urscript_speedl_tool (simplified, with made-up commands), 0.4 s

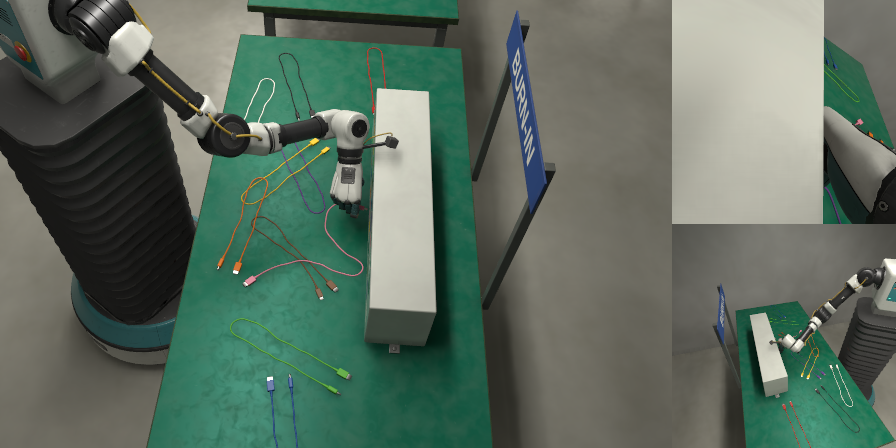R 92 1305 959, 13 99 -2, -17 0 -99, 0, tips 18 34 106, 19 53 108, 7 45 63, -10 43 56, -22 42 51. Base. Camera 1344, 3 82 57, 100 -3 0

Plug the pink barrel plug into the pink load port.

speedl(in_tool([0.016, -0.002, 0.000, 0.00, -0.01, 0.00]), a=5)
rq_move(255)
set_thumb([0.000, -0.015, 0.008])
set_index([-0.003, 0.012, 0.010])
set_middle([0.000, 0.000, 0.000])
set_ring([0.000, 0.000, 0.000])
set_little([0.000, 0.000, 0.000])
set_base([0.000, 0.000, 0.000])
